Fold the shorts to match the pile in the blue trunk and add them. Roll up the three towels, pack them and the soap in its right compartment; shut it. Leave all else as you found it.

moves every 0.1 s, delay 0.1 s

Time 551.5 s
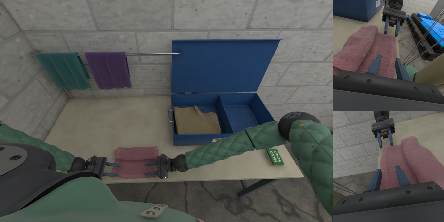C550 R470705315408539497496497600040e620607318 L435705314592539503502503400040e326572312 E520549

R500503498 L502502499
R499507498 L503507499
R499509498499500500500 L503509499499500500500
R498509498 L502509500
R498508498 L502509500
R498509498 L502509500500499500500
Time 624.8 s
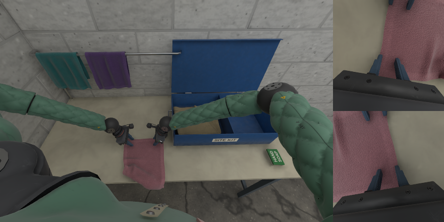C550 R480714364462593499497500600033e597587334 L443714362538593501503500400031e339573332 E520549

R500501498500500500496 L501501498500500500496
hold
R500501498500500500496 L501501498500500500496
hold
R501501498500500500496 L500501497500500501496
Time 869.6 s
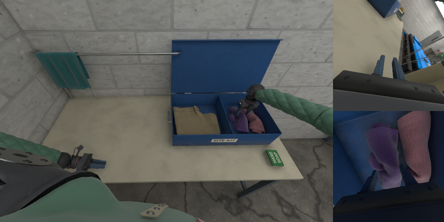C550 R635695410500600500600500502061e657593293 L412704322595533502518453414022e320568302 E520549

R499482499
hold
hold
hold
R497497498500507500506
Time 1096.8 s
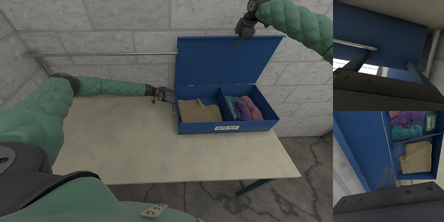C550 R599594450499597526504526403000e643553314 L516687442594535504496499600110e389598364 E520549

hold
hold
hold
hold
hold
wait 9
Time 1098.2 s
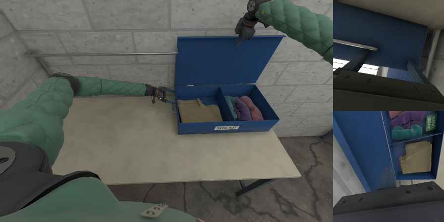C550 R599594450499597526504526403000e643553314 L516687442593535504496499600110e389598364 E520549

hold
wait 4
L523497496
L524497496
L525497496
L526497496
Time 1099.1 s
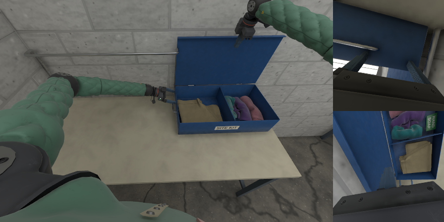C550 R599594450499597526504526403000e643553314 L517687442593535504496499600110e389598364 E520549

L527497496
hold
L527496496
hold
hold
hold
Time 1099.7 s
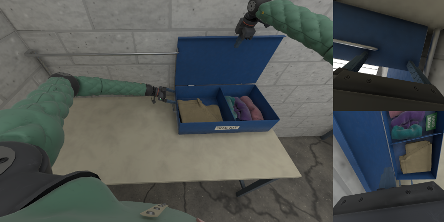C550 R600594450499597526504526403000e644553314 L517687442593535504496499600110e390598364 E520549

hold
hold
hold
hold
hold
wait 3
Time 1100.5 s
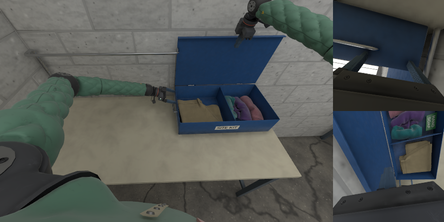C550 R600594450499597526504526403000e644553314 L517687442593535504496499600110e390598364 E520549

hold
hold
hold
hold
hold
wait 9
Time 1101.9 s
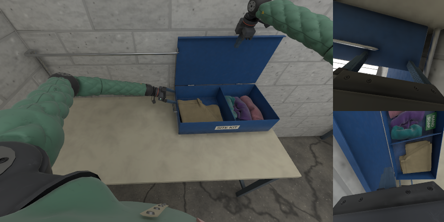C550 R600594450499597526504526403000e644553314 L517687442593535505495499600110e390598364 E520549

hold
L527497495
hold
hold
hold
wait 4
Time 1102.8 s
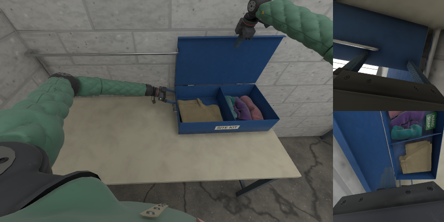C550 R600594450499597526504526403000e644553314 L517687442593535505495499600110e390598364 E520549

hold
hold
hold
hold
hold
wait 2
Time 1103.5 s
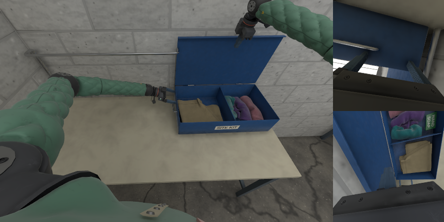C550 R600594450499597526504526403000e644553314 L517687442593536504496499600110e390598364 E520549

hold
hold
hold
hold
hold
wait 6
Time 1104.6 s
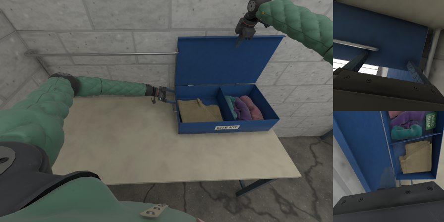C550 R600594450499597526504526403000e644553314 L517687442593535504496499600110e390598364 E520549

hold
hold
hold
hold
hold
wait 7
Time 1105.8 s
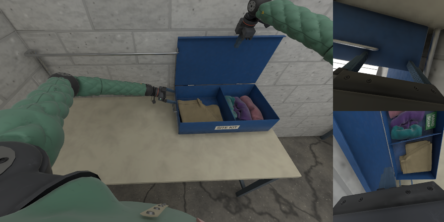C550 R600594450499597526504526403000e644553314 L517687442593535504496499600110e390598364 E520549

hold
hold
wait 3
L528496496
L529496496
hold
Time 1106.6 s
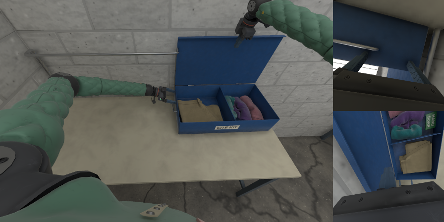C550 R600594450499597526504526403000e644553314 L517687442593535504496499600110e390598364 E520549

L530497495
L530497495
L531497495
hold
hold
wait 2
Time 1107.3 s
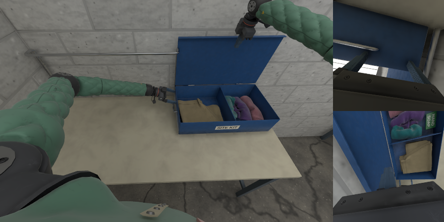C550 R600594450499597526504526403000e644553314 L518687442593535504496499600110e391598364 E520549

hold
hold
hold
hold
hold
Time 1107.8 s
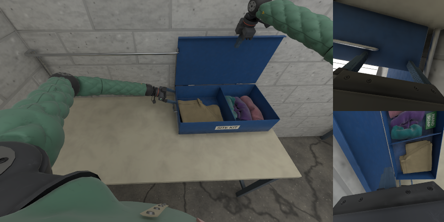C550 R600594450499597526504526403000e644553314 L518687442593536504496499600110e391598364 E520549

hold
hold
hold
hold
hold
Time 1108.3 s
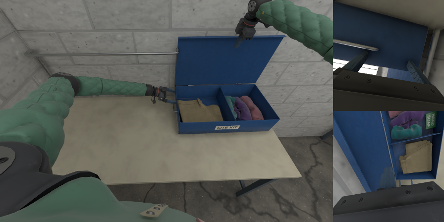C550 R600594450499597526504526403000e644553314 L518687442593536504496499600110e391598364 E520549

hold
hold
hold
hold
hold
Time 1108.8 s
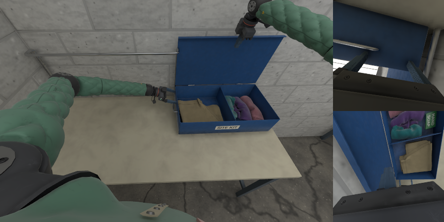C550 R600594450499597526504526403000e644553314 L518687442593536504496499600110e391598364 E520549

hold
hold
hold
hold
hold
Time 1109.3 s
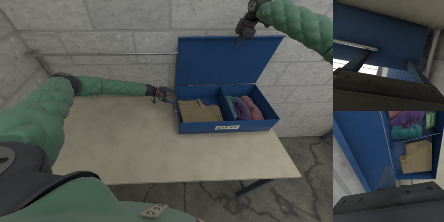C550 R600594450499597526504526403000e644553314 L518687442593536504496499600110e391598364 E520549

hold
hold
hold
hold
hold
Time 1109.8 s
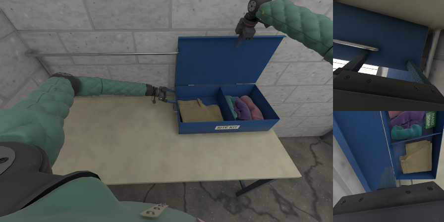C550 R600594450499597526504526403000e644553314 L518687442593535504496499600110e391598364 E520549

hold
hold
hold
hold
hold
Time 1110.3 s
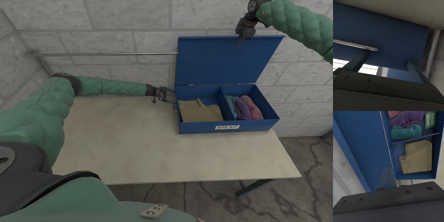C550 R600594450499597526504526403000e644553314 L518687442593536505495499600110e390598364 E520549

hold
hold
hold
hold
hold
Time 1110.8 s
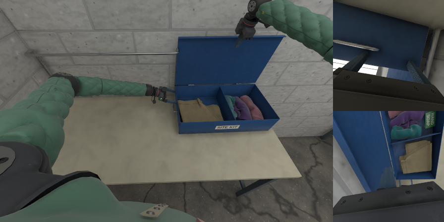C550 R600594450499597526504526403000e644553314 L518687442593536505495499600110e390598364 E520549

hold
hold
hold
hold
hold
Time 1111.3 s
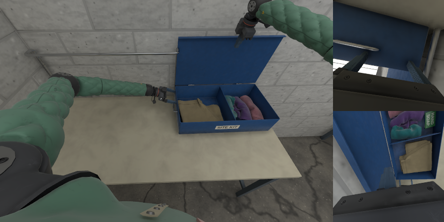C550 R600594450499597526504526403000e644553314 L518687442593535505495499600110e391598364 E520549

hold
hold
hold
hold
hold
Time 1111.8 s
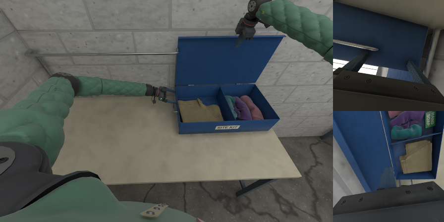C550 R600594450499597526504526403000e644553314 L518687442593536505495499600110e390598364 E520549

hold
hold
hold
hold
hold
hold
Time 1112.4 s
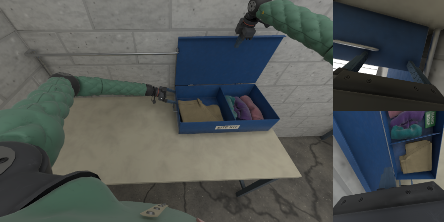C550 R600594450499597526504526403000e644553314 L518687442593536504495499600110e391598364 E520549

hold
hold
hold
hold
hold
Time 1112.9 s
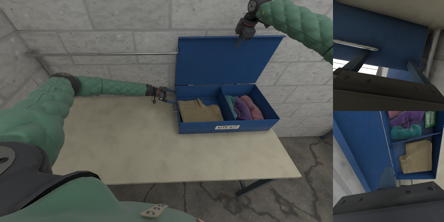C550 R600594450499597526504526403000e644553314 L518687442593536505495499600110e391598364 E520549

hold
hold
hold
hold
hold
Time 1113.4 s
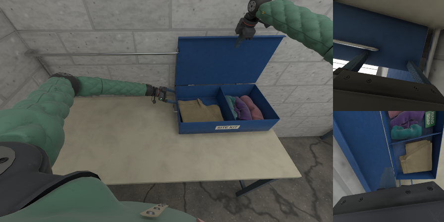C550 R600594450499597526504526403000e644553314 L518687442593535505495499600110e391598364 E520549

L530496495
hold
hold
hold
hold
